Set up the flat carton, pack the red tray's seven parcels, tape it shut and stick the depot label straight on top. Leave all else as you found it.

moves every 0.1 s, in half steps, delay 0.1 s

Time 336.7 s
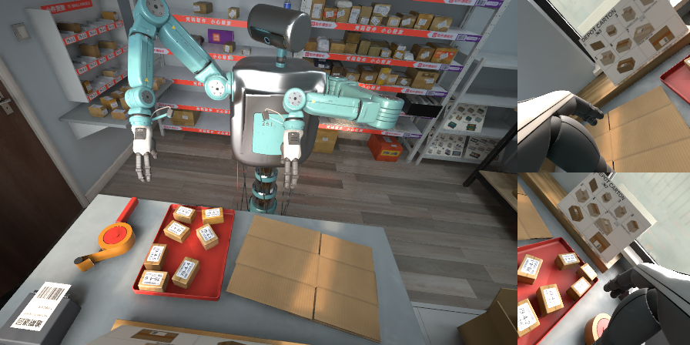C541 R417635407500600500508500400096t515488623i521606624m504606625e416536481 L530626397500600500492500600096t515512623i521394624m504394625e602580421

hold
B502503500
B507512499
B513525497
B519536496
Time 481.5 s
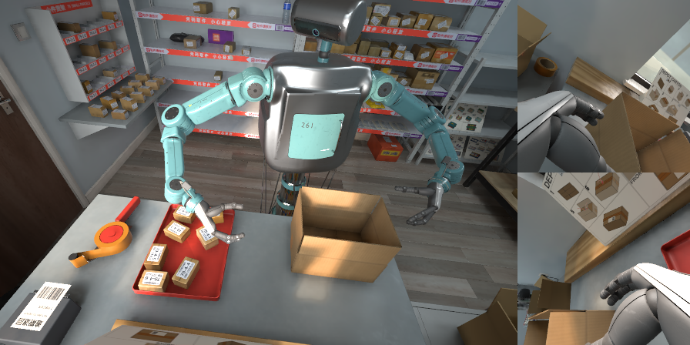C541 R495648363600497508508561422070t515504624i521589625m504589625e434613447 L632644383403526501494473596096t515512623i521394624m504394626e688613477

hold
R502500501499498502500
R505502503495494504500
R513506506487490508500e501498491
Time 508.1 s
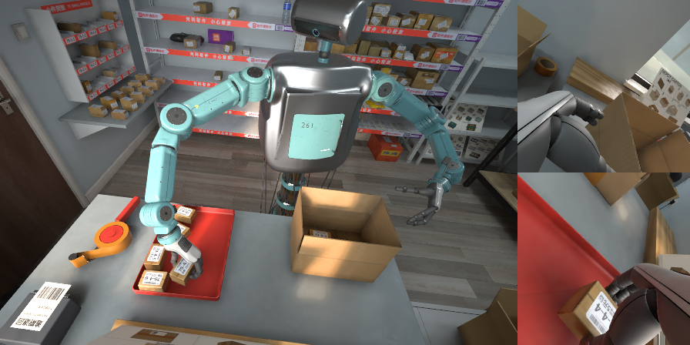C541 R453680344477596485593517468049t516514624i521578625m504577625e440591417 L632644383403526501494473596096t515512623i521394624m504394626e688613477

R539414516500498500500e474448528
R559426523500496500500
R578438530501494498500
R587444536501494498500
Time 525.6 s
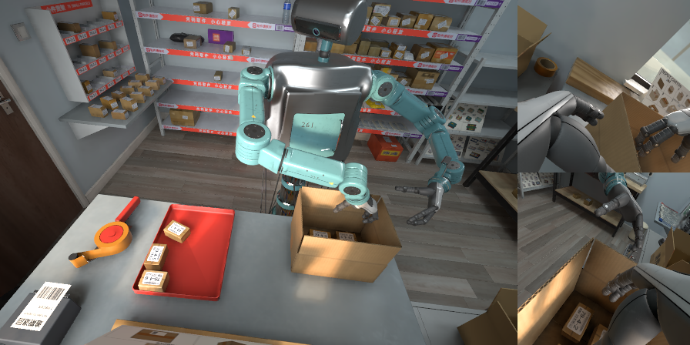C541 R582647377486595527598517489087t515496624i521598626m504598625e497591387 L632644383403526501494473596096t515512623i521394624m504394626e688613477

R416438500502504501500e416466507
R416444500500508500500t500503500i500498500m501497500e417466513
R414456503499512502500t500509500i500493500m501492500
R416466504496518502500t500503500i500498500m501500500
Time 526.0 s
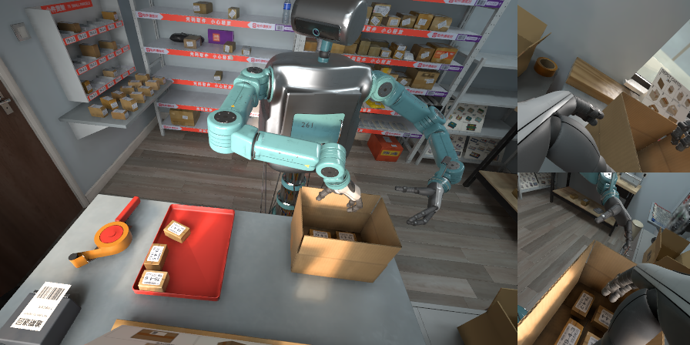C541 R564635377488596527597517483081t515499624i521595626m504595625e478584389 L632644383403526501494473596096t515512623i521394624m504394626e688613477

R416480507495524504500t500506501i500497500m500499500
R415488509494528506500t500501500m500498500
R415496509491532506500t500504500i500497500m500495500
R415500509491534506500i500497500m500495500
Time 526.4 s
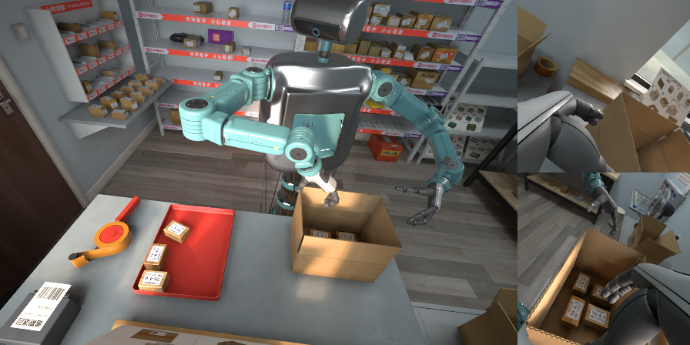C541 R546632378490597523591518462073t515504625i521592626m505592625e460581398 L632644383403526501494473596096t515512623i521394624m504394626e688613477

R415504509492536504500t500503500i500497500m500495500e426488557
R415504506492536504500i500497500
R415508499491534506500i501500500m500499500
R413516490491532506500t500508500i500496500m500498500
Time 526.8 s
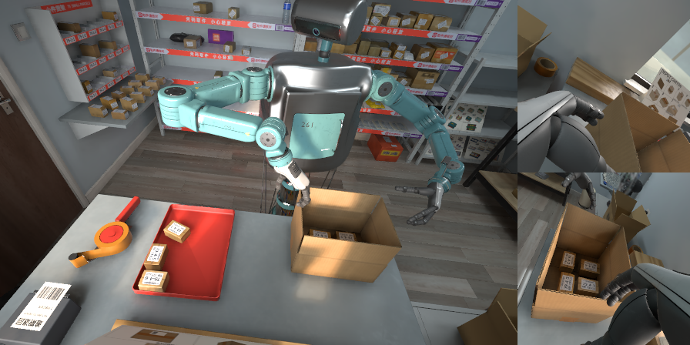C541 R527633379492598519577518439067t515506625i521589626m505587625e445579411 L632644383403526501494473596096t515512623i521394624m504394626e688613477

R411522479492528504500t500499500i500501500m499500500
R409528471493526503500t500504500i500497500m500497500
R409532464492526504500t500497500i500500499m499500500
R408536458494526506500i500499500
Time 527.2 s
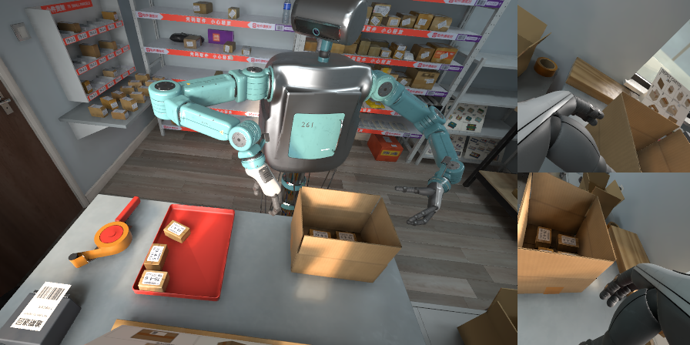C541 R508639373494599515562516423062t515509625i521587626m504586625e435582424 L632644383403526501494473596096t515512623i521394624m504394626e688613477

R407538455492526504500m500501500
R407538455492526504500
R409536457492526504500
R409536457493524503500
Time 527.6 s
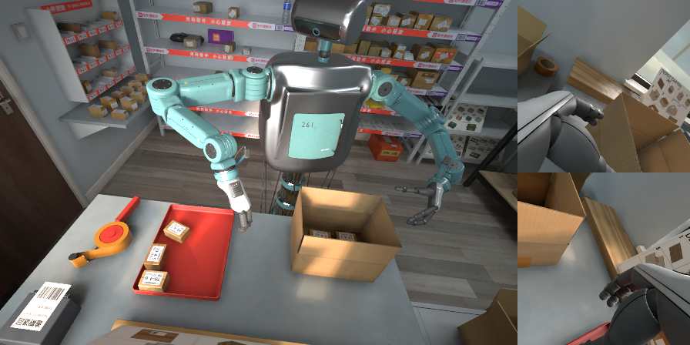C541 R488647364493599511545513412065t515507625i521587626m504587625e431583431 L632644383403526501494473596096t515512623i521394624m504394626e688613477

R407538455493524503500
R407538455492526504500
R409536457492526504500
R409536457492526504500
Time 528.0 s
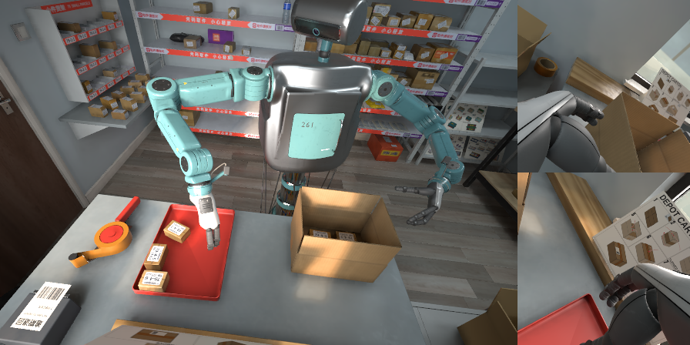C541 R468655354493599508528510404065t515507625i521587626m504587625e431585434 L632644383403526501494473596096t515512623i521394624m504394626e688613477

R407536455492526504500e503502492
R409536457492526504500e507502483
R410536455491526503500
R410538455492524504500
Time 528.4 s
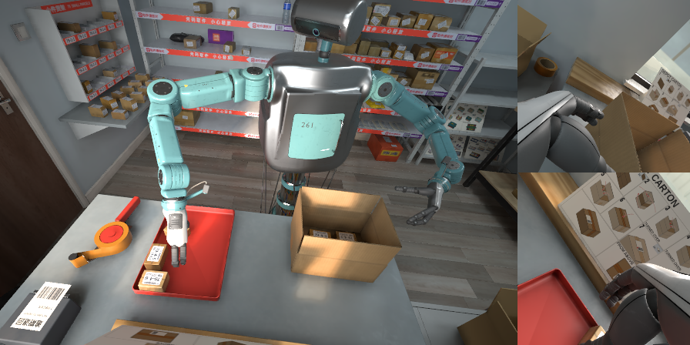C541 R451662345492600505511506401065t515507625i521587626m504587625e431585432 L632644383403526501494473596096t515512623i521394624m504394626e688613477

R409538457492524504500
R415534458492524504500
R446520474493516503500
hold
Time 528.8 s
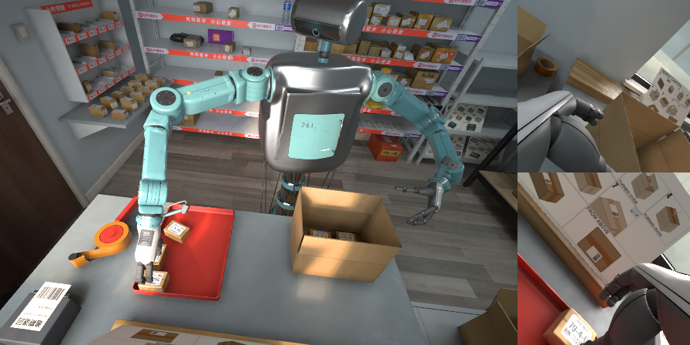C541 R432670336490599501493500400065t515507625i521587626m504587625e435590425 L632644383403526501494473596096t515512623i521394624m504394626e688613477

hold
R503500499
R501506498
R501536498
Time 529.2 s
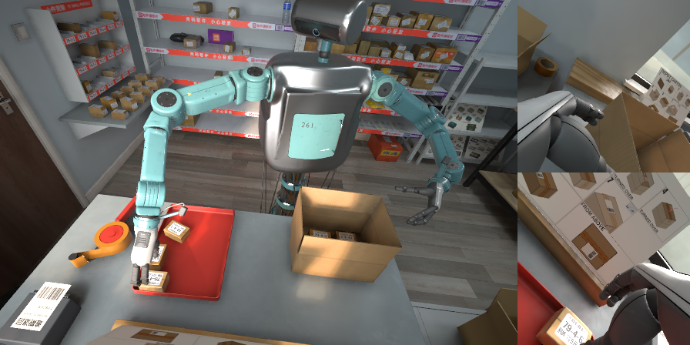C541 R432670336490599500493500400065t515507625i521587626m504587625e435590425 L632644383403526501494473596096t515512623i521394624m504394626e688613477

R500566500
R502576501
R502568501
R500554500
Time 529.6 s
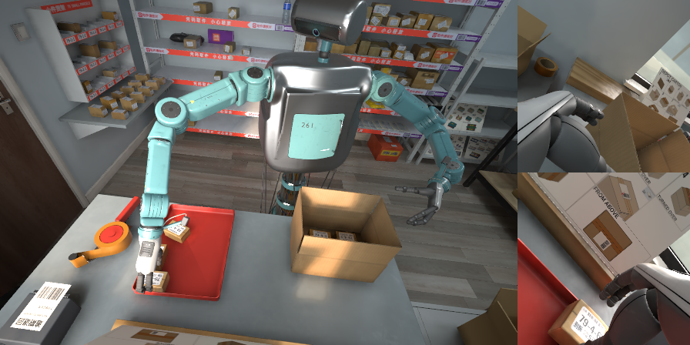C541 R432684336490599501493500400065t515507625i521587626m504587625e439597420 L632644383403526501494473596096t515512623i521394624m504394626e688613477

R500540500
R500522500
hold
hold
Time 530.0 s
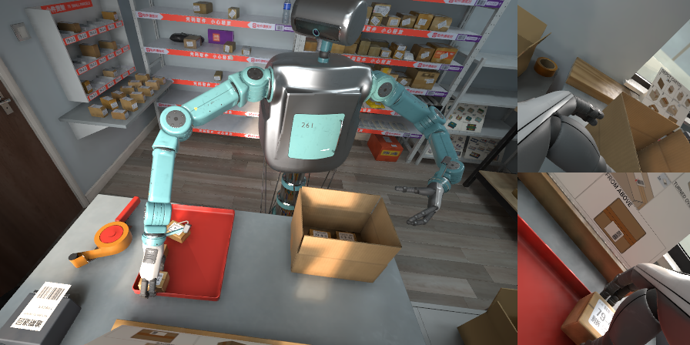C541 R432690336490599500493500400065t515507625i521587626m504587625e442600418 L632644383403526501494473596096t515512623i521394624m504394626e688613477

Rt500501500i500499500m500497500
Rt500507500i500493500m500492500
Rt500510500i500490500m500488500
Rt500510500i500490500m500490500
Rt500503500i500495500m500499500
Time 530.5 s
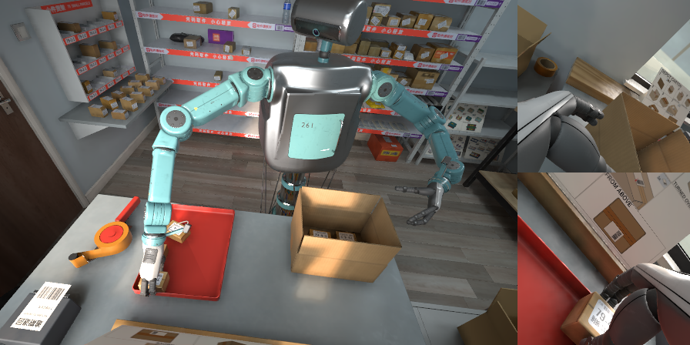C541 R432690336490599500493499400050t515514625i521579626m504579626e442600418 L632644383403526501494473596096t515512623i521394624m504394626e688613477

Rt500500499i500499499m500498499
Rt500507499i500495499m500496499
Rt501514498i500491499m500494499
Rt501516498i500491499m500494498
Rt501516497i500489498m500492498
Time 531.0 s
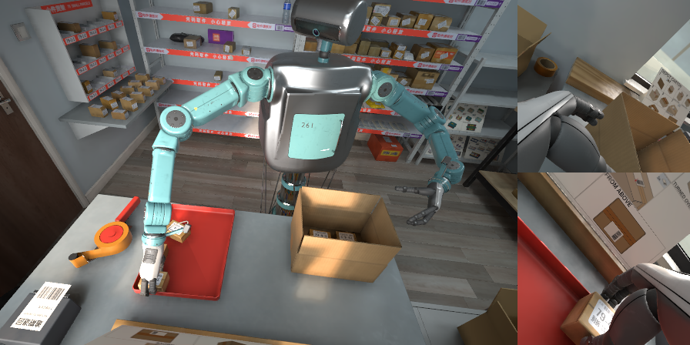C541 R432690336490599500493499400049t515514624i521578625m504578626e442600418 L632644383403526501494473596096t515512623i521394624m504394626e688613477

hold
hold
R500454500t501517498
R502410501e468446527
R508392503502498501500
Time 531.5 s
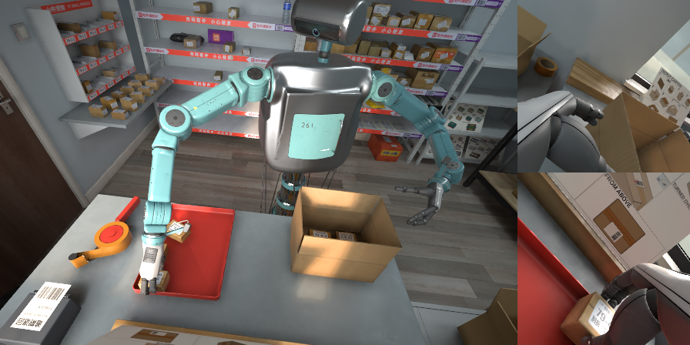C541 R432683336489599500493500400048t516514624i521577625m504577625e438594421 L632644383403526501494473596096t515512623i521394624m504394626e688613477

R519402508503492499500
R539418514503484499500
R558434521503478502500
R578448530505470503500
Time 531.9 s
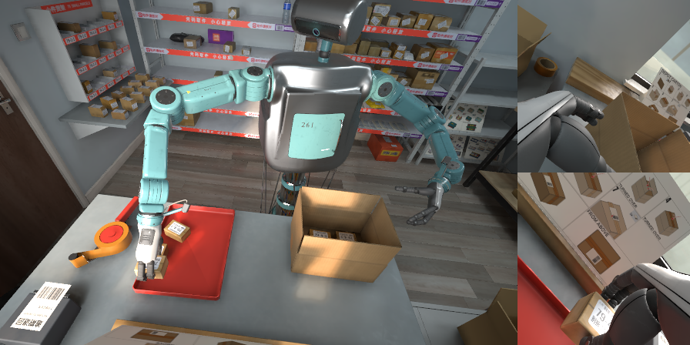C541 R438664338489599501501501400048t516514624i521577625m504577625e433587429 L632644383403526501494473596096t515512623i521394624m504394626e688613477

R591456533505464503500
R596462537505462503500
R596462537505462503500
R597464538507462504500
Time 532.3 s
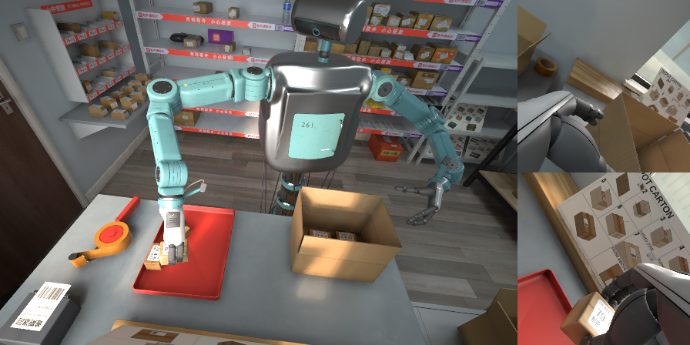C541 R456655346485599500526504404048t516514624i521577625m504577625e431584433 L632644383403526501494473596096t515512623i521394624m504394626e688613477

R598462536507462504500
R598464536508462503500
R597464538506462502500
R597464538505462503500e509484475
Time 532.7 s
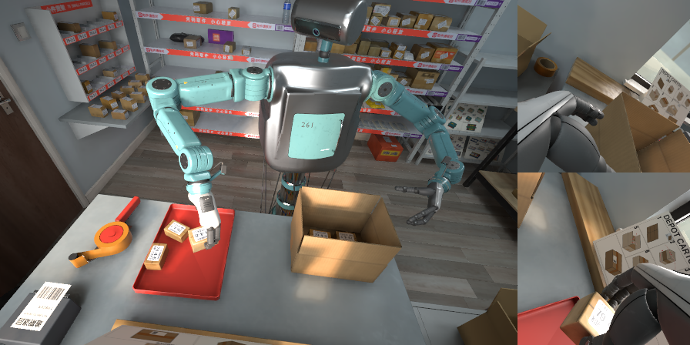C541 R477647354482598500551510415048t516514624i521577625m504577625e431583431 L632644383403526501494473596096t515512623i521394624m504394626e688613477

R597462538505462503500e514482468
R596462537507464504500e517486463
R596464537507464504500e524492456
R597464535507462504500e528490451
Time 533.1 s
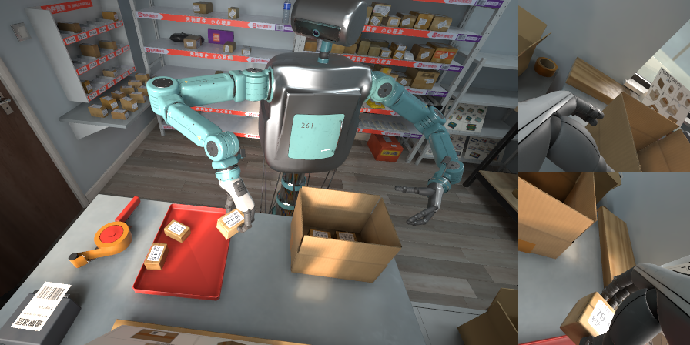C541 R497639362479598498572515432048t516514624i521577625m504577625e435580423 L632644383403526501494473596096t515512623i521394624m504394626e689613477

R598468533506464502500e536486445
R598470526506466502500
R599476520505466503500
R602482512505468503500
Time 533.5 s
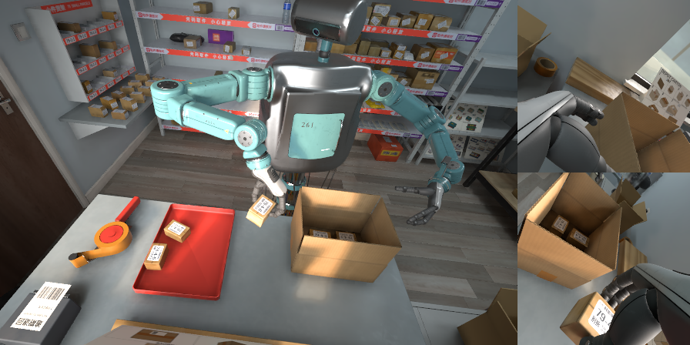C541 R518632369477597496587519455048t516514624i521577625m504577625e445577410 L632644383403526501494473596096t515512623i521394624m504394626e688613477

R605486505505470503500
R606494498503474502500e585488434
R606500491503476502500e590492440
R601512488503478502500e589502449
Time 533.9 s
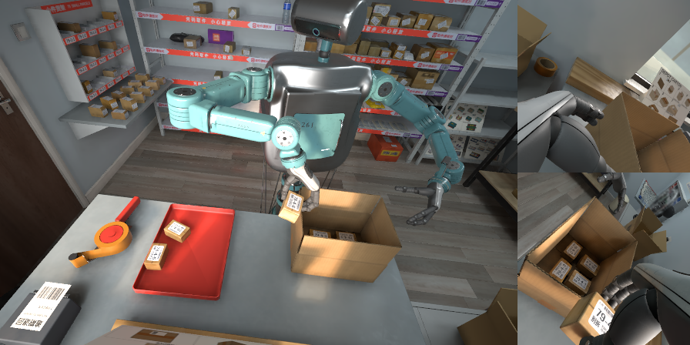C541 R540630369475597494594523475048t516514624i521577625m504577625e464575396 L632644383403526501494473596096t515512623i521394624m504394626e688613477

R593526487502480501500e591512457
R581544486500486500500e579522468
R569560486500490500500e568532478
R557578483e562542483
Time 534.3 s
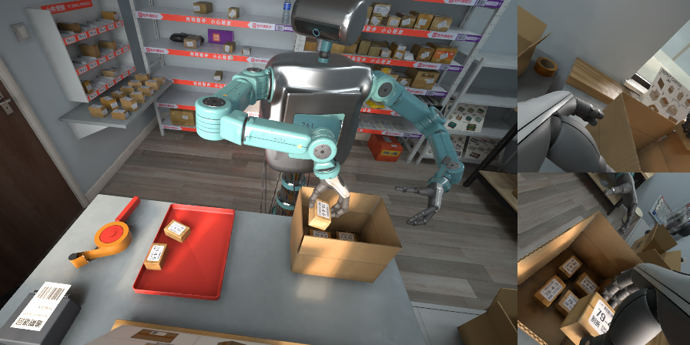C541 R560637367474596493596525488048t516514624i521577625m504577625e481580388 L632643383403526501494473596096t515512623i521394624m504394626e688613477

R548590482e555548489
R537600484
R529602488
R516604494
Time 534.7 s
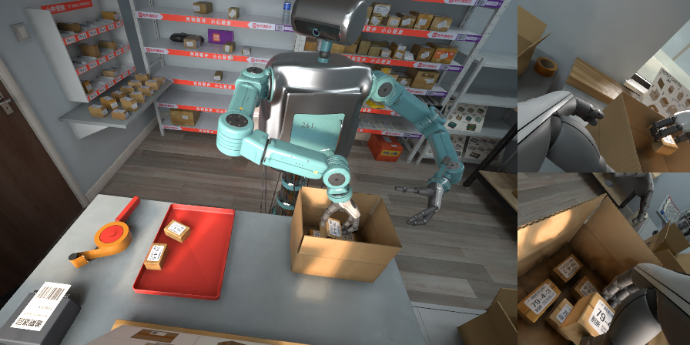C541 R570657363474596493596525489048t516514624i521577625m504577625e492591387 L632644383403526501494473596096t515512623i521394624m504394626e688613477

R505598496
R498580499
R497556501t500513498i499493499m501495499e508526506
R498528499t500504500i500497500m500498500
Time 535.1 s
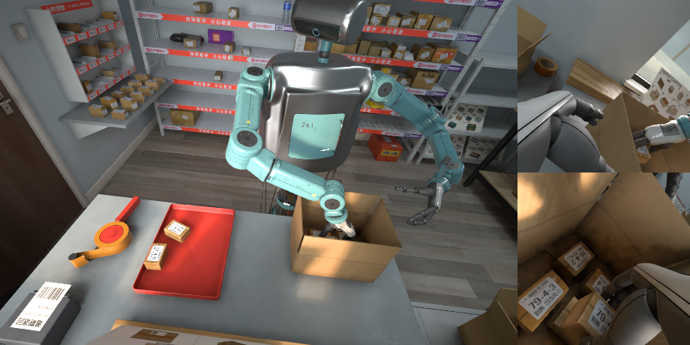C541 R571674363474596493596525489048t516514624i521577625m504577625e496600388 L632644383403526501494473596096t515512623i521394624m504394626e688613477

Rt500499500i500501500m500501500
R500500500t500499500i500501500m500501500
Rt500499500i500502500m500502500
Rt500498500i500502500m500502500
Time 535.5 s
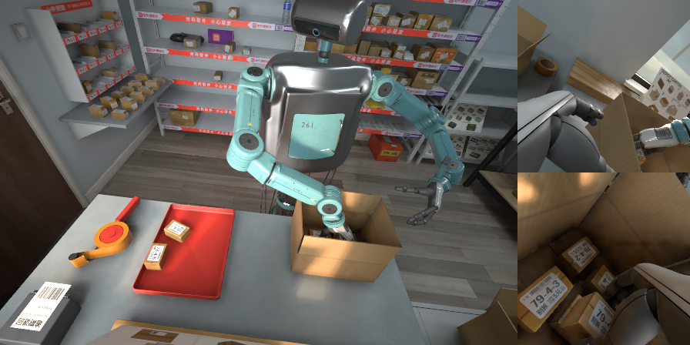C541 R571678362475596492596524489051t515512624i521578625m504578626e496601389 L632644383403526501494473596096t515512623i521394624m504394626e688613477

Rt500495500i500506500m500506500
Rt500494500i500507500m500507500
Rt500497500i500505500m500505500
hold
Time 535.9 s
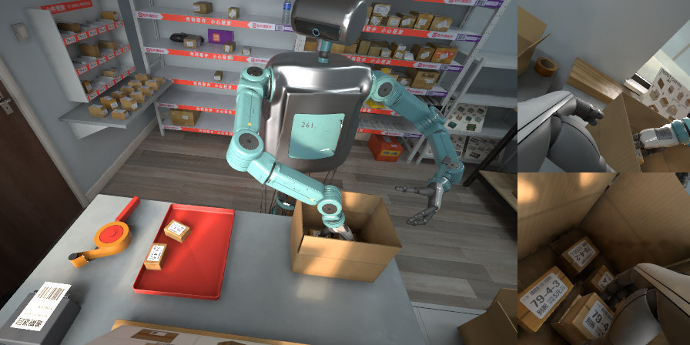C541 R571678362475596492596524489061t515508624i521584625m504584626e496601389 L632644383403526501494473596096t515512623i521394624m504394626e688613477

Rt500501500
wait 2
R500454500
R497408501
R493386503
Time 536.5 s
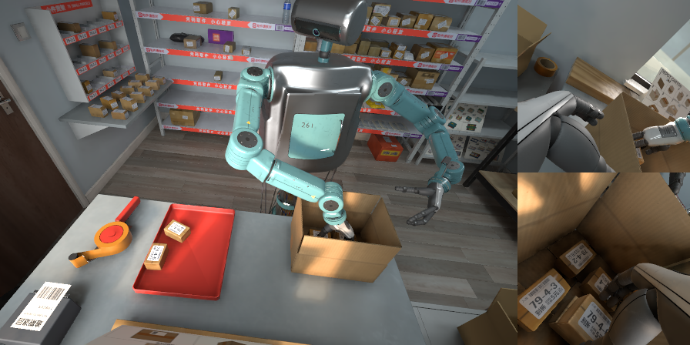C541 R571671362475596492596524489063t515508624i521586625m504586625e495599388 L632644383403526501494473596096t515512623i521394624m504394626e688613477

R489390509e473436494
R481392514e468434498
R473396518t500498500i500503500m500503500e463440502
R461410520502504501500t500492500i500508500m500508500e454450508
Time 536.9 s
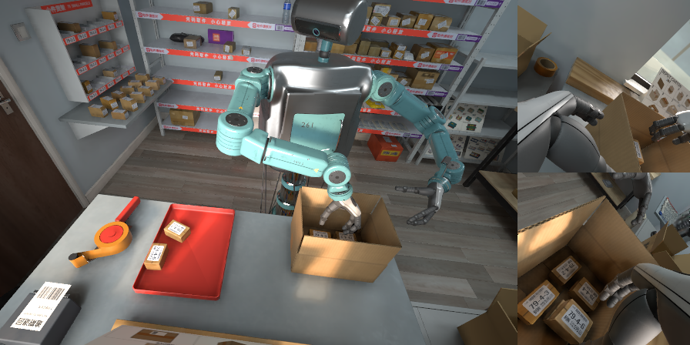C541 R567645365475596492596524489064t515507624i521586625m504586625e487583387 L632644383403526501494473596096t515512623i521394624m504394626e688613477

R452426518502510501500t500487500i500513500m500514500
R441446516500518500500t500486500i500512501m500513500
R431468514500526500500i500508500
R419486511500534500500
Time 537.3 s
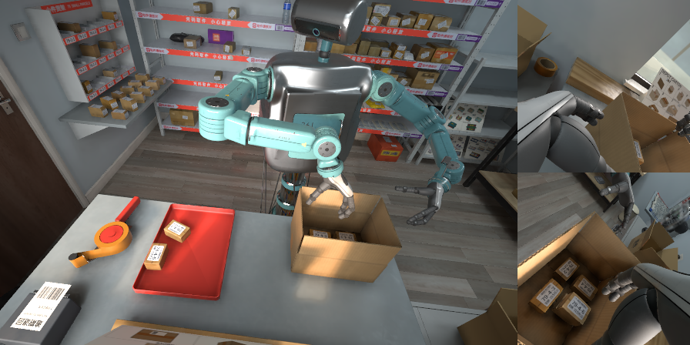C541 R557633369475597494595524479092t515493625i521600626m504600626e478577390 L632644383403526501494473596096t515512623i521394624m504394626e688613477

R412496509500538500500
R412502509497538501500e425492541
R413504508497538501500
R410506505500538500500
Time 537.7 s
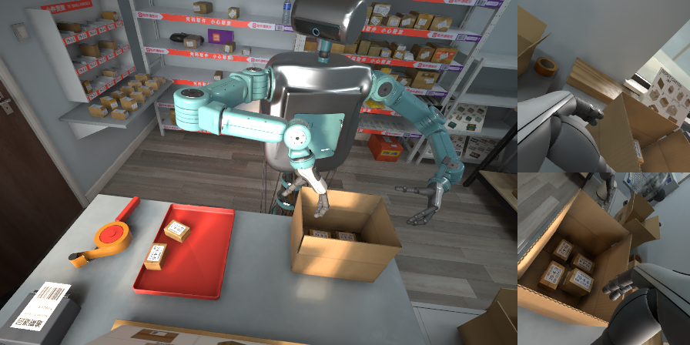C541 R538632371474597499586522454095t515492624i521601625m504601626e461575397 L632643383403526501494473596096t515512623i521394624m504394626e688613477

R407512503500536500500
R406518498499534502500
R403526494499532502500
R401534490498530499500
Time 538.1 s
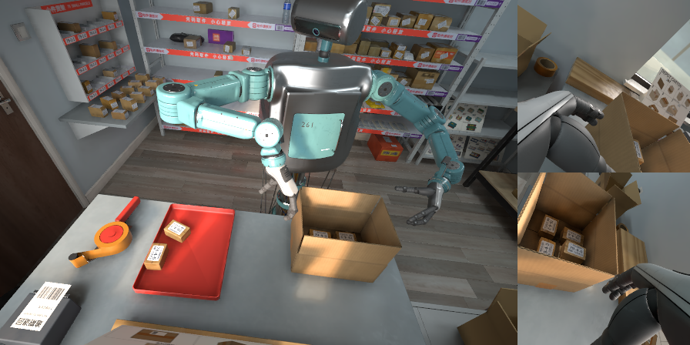C541 R515636371475597506568522430095t515492624i521601625m504601626e444578412 L632644383403526501494473596096t515512623i521394624m504394626e688613477

R399538486498528499500
R397540485499526502500
R396542484499526502500
R396542484497526501500
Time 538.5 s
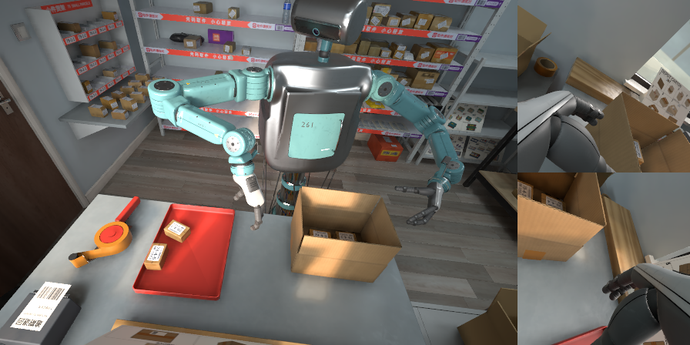C541 R494645368477597510553521418095t515492624i521601625m504601626e434582426 L632644383403526501494473596096t515512623i521394624m504394626e688613477

R396542484497528501500
R396542484498528499500
R398542483498526499500
R398542483499526502500
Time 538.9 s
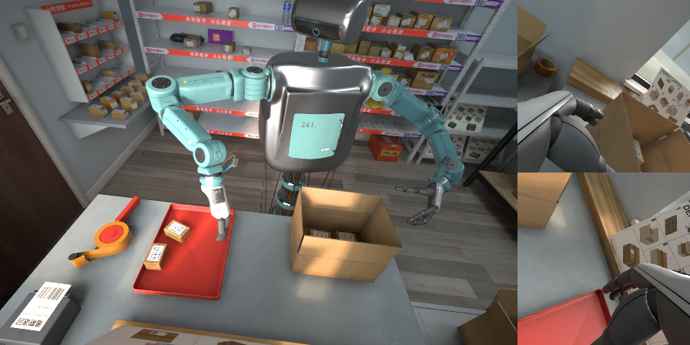C541 R474653365480597513538520409095t515492624i521601625m504601626e430583434 L632644383403526501494473596096t515512623i521394624m504394626e688613477

R397542485499528502500
R396542484497528501500
R396542484497528501500
R396542484497526501500
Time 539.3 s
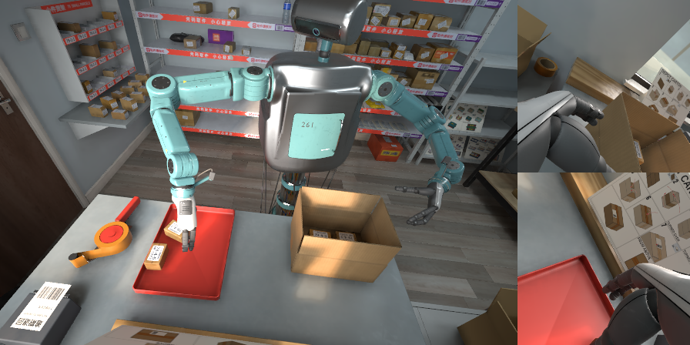C541 R449663361483597516516519403095t515492624i521601625m504602626e429584439 L632644383403526501494473596096t515512623i521394624m504394626e688613477

R397540485497526501500
R397540485497528501500
R405538485497526501500e507504476
R439524491499516502500
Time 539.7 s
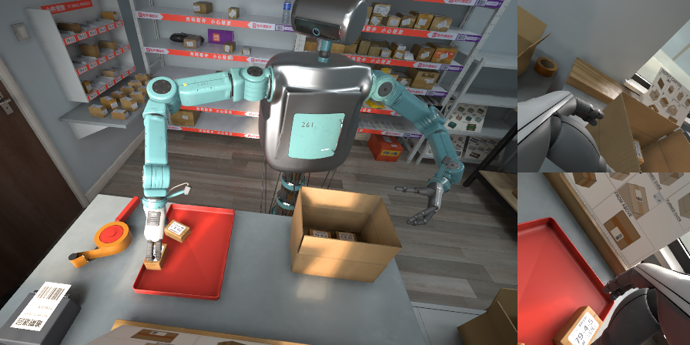C541 R428672358487597518496518402095t515492624i521601625m504602626e430586436 L632644383403526501494473596096t515512623i521394624m504394626e688613477

hold
hold
hold
R500500500
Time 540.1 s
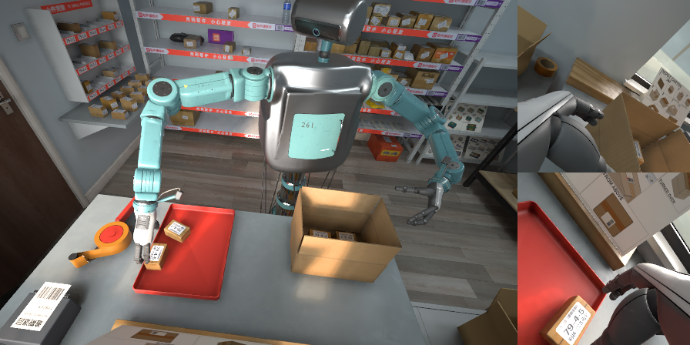C541 R425673357487597518494517402095t515492624i521601625m504602626e430586435 L632643383403526501494473596096t515512623i521394624m504394626e688613477

hold
R500520500
R500552500
R502572501500502500500
R501574503
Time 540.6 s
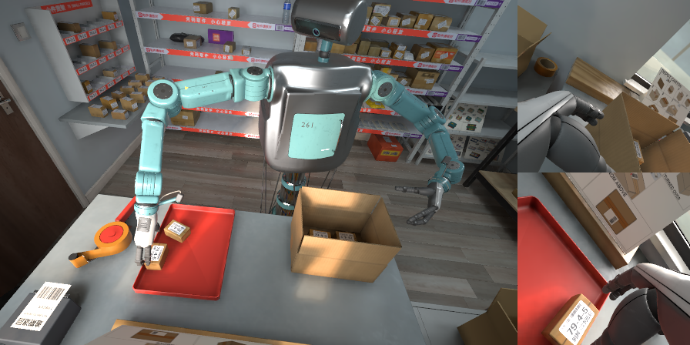C541 R425680357487597518494518402095t515492624i521601625m504602626e432589431 L632644383403526501494473596096t515512623i521394624m504394626e688613477

R499562502
R500546500
R500530500
hold
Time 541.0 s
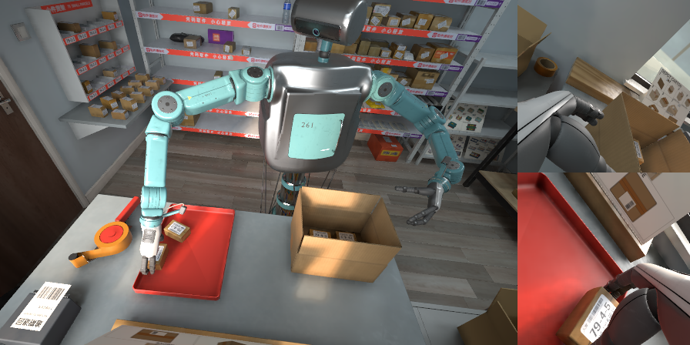C541 R425692358487597518493518402095t515492624i521601625m504602626e435594427 L632644383403526501494473596096t515512623i521394624m504394626e688613477

hold
hold
Rt500506500i500494500m500495500
R500500500t500512500i500489500m500489500
Rt500512500i500489500m500489500
